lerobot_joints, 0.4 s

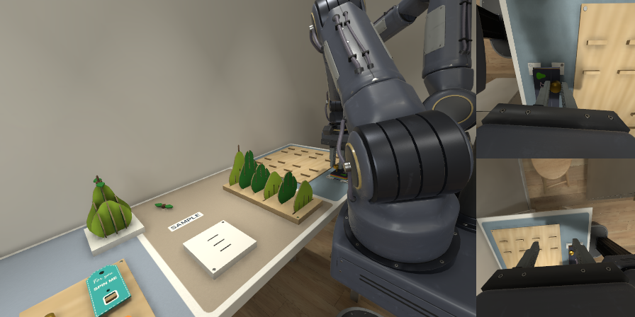R joints -15 11 -46 95 -11 67 -117, 380 -433 206, 0 0 -100, -100 0 0, 67. L joints -53 62 5 86 -20 50 157, 318 -198 39, 0 0 -100, 100 -9 0, 22. Torso joints 505. Base. Camera -4 543 343, 72 -61 -32, -66 -74 -8
{"right_j1.pos": -15.0, "right_j2.pos": 10.6, "right_j3.pos": -46.1, "right_j4.pos": 95.0, "right_j5.pos": -10.7, "right_j6.pos": 67.5, "right_j7.pos": -117.0, "right_grip.pos": 61, "left_j1.pos": -53.0, "left_j2.pos": 61.9, "left_j3.pos": 5.0, "left_j4.pos": 86.5, "left_j5.pos": -20.5, "left_j6.pos": 50.3, "left_j7.pos": 156.6, "left_grip.pos": 20, "t1.pos": 505.3, "forward.pos": 0.0, "left.pos": 0.0, "turn_left.pos": 0.0}

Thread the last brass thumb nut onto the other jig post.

{"right_j1.pos": -15.0, "right_j2.pos": 10.6, "right_j3.pos": -46.1, "right_j4.pos": 95.0, "right_j5.pos": -10.7, "right_j6.pos": 67.5, "right_j7.pos": -117.0, "right_grip.pos": 61, "left_j1.pos": -53.0, "left_j2.pos": 62.4, "left_j3.pos": 4.8, "left_j4.pos": 86.8, "left_j5.pos": -20.6, "left_j6.pos": 49.4, "left_j7.pos": 156.7, "left_grip.pos": 10, "t1.pos": 505.3, "forward.pos": -0.1, "left.pos": 0.1, "turn_left.pos": 0.0}
